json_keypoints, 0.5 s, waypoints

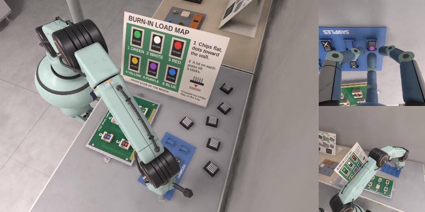R 500 -362 44, -1 -2 -100, -67 -75 2, 22, tips 0 -24 146, 21 12 147, 8 -4 131. Camera 548 -448 790, -18 44 -88, 95 31 -4
{"arm": {"points": [500.3, -359.6, 164.5, 513.7, -346.2, 44.1, 485.7, -377.5, 44.9], "thumb": [0.0, -24.1, 146.3], "index": [20.9, 12.0, 147.0], "middle": [7.6, -4.5, 130.6]}}

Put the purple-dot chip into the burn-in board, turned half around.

{"arm": {"points": [500.4, -360.0, 140.7, 513.6, -346.5, 20.4, 485.7, -377.9, 21.1], "thumb": [0.0, -24.2, 146.3], "index": [21.0, 12.2, 147.0], "middle": [7.7, -4.6, 130.4]}}
